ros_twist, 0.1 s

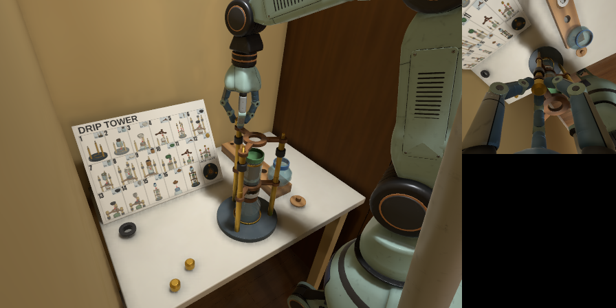R 386 -16 316, 0 0 -100, -99 -15 0, 20, tips 0 -18 146, 15 9 147, -16 9 147. Base. Camera 15 539 659, 48 -67 -56, -80 -60 4

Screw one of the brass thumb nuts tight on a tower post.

twist: {linear: {x: -0.002, y: -0.002, z: 0.008}, angular: {x: 0.00, y: 0.00, z: 0.14}}
gripper: {position: 0.005}
thumb: {thumb_x: 0.000, thumb_y: -0.054, thumb_z: 0.037}
index: {index_x: 0.092, index_y: 0.037, index_z: 0.052}
middle: {middle_x: -0.077, middle_y: 0.055, middle_z: 0.057}
cmd_vel: {linear: {x: 0.000, y: 0.000}, angular: {z: 0.00}}
